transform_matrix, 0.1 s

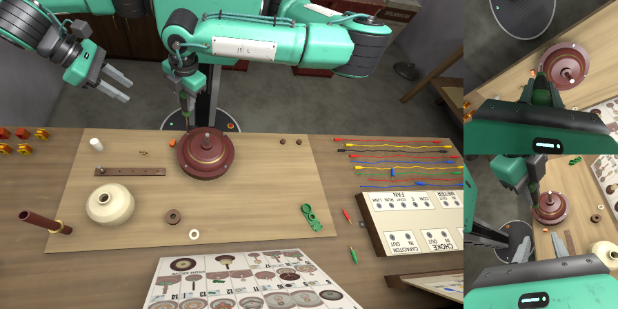R 413 -216 260, 0 67 -74, 100 1 1, 44. L 402 -63 213, 1 0 -100, 66 75 0, 29. Base. Camera 848 -26 694, -49 16 -86, 6 99 15
right matrix: -0.010 1.000 0.001 0.413 0.740 0.006 0.673 -0.216 0.673 0.008 -0.740 0.260; gripper: 0.044
left matrix: -0.752 0.659 0.010 0.402 0.659 0.752 -0.003 -0.063 -0.009 0.004 -1.000 0.213; gripper: 0.029
base: 0.000 0.000 0.000

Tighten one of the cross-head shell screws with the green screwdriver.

right matrix: -0.010 1.000 0.002 0.413 0.740 0.006 0.673 -0.216 0.673 0.008 -0.740 0.260
left matrix: -0.751 0.660 0.006 0.403 0.660 0.751 -0.001 -0.064 -0.005 0.004 -1.000 0.214; gripper: 0.000
